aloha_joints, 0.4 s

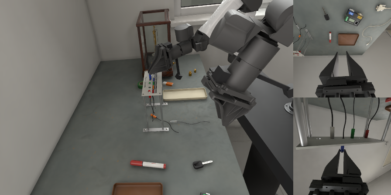R joints 12 -1 136 -37 86 1, 512 -186 1017, 95 29 -14, -29 96 3, 12. L joints 15 -4 84 71 97 13, 367 230 1090, 50 0 -87, 0 100 -1, 25. Camera 554 592 1445, -1 -81 -58, -99 9 -11
[0.259, -0.066, 1.466, 1.233, 1.695, 0.232, 0.33, 0.217, -0.023, 2.375, -0.643, 1.493, 0.017, 0.16]

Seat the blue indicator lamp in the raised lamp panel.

[0.259, -0.066, 1.466, 1.233, 1.695, 0.232, 0.33, 0.216, -0.005, 2.399, -0.701, 1.493, 0.017, 0.12]
